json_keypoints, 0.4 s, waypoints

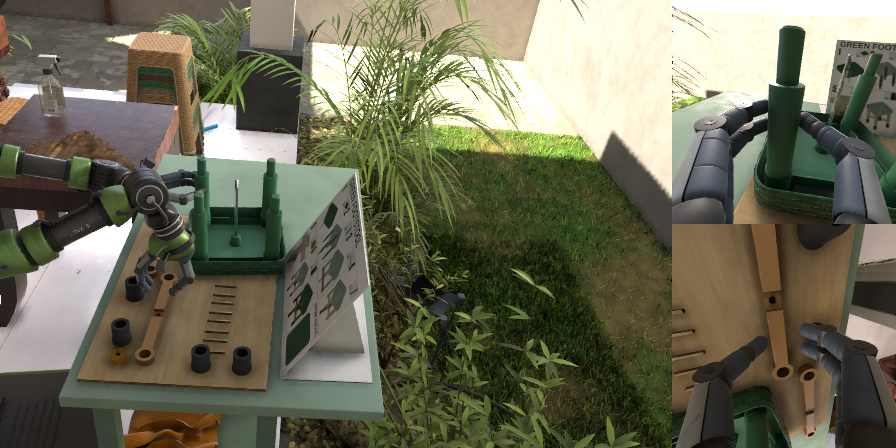R 412 -120 64, -24 4 -97, -96 15 24, 35, tips 0 -26 146, 12 26 147, -12 26 147. L 492 177 126, 100 7 2, 7 -100 -1, 28, tips 0 23 144, 12 -23 146, -12 -22 146. Base. Camera 512 -1179 950, 20 81 -56, 98 -17 10
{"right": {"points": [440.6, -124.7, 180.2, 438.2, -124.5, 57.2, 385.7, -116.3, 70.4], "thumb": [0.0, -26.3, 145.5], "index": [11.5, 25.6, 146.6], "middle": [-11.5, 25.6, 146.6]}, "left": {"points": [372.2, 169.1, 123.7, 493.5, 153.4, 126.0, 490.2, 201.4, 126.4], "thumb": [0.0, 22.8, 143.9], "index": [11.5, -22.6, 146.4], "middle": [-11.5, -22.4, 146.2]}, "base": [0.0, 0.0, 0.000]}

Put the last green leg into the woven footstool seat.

{"right": {"points": [440.6, -124.8, 180.1, 439.1, -124.0, 57.0, 386.2, -115.8, 70.1], "thumb": [0.0, -26.9, 145.8], "index": [11.5, 25.9, 147.3], "middle": [-11.5, 25.9, 147.3]}, "left": {"points": [370.2, 169.6, 123.7, 491.1, 161.6, 123.6, 488.7, 195.0, 123.6], "thumb": [0.0, -4.9, 131.3], "index": [11.5, 2.5, 137.2], "middle": [-11.5, 2.7, 137.0]}, "base": [-0.4, -0.5, 0.000]}
